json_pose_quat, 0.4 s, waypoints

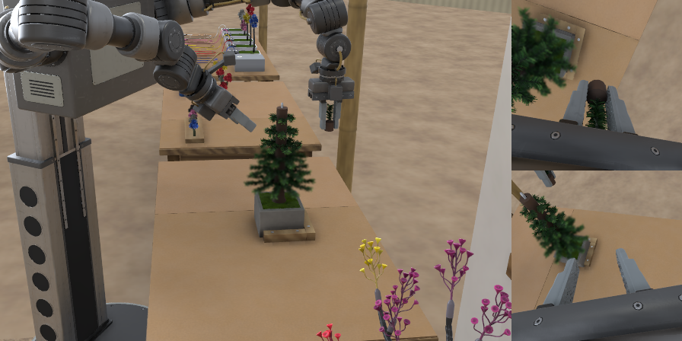R 506 -80 377, 42 61 -67, 82 -57 -1, 50. L 603 259 282, 1 0 -100, 82 57 1, 24. Base. Camera 1038 -1239 808, -36 84 -39, 92 40 2
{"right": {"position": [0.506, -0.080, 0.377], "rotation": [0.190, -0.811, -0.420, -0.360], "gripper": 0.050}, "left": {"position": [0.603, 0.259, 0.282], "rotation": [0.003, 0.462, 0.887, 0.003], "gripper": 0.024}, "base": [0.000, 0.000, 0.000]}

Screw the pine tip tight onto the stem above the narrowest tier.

{"right": {"position": [0.507, -0.088, 0.377], "rotation": [0.188, -0.812, -0.421, -0.359]}, "left": {"position": [0.562, 0.209, 0.358], "rotation": [0.000, 0.271, 0.962, -0.001], "gripper": 0.000}}
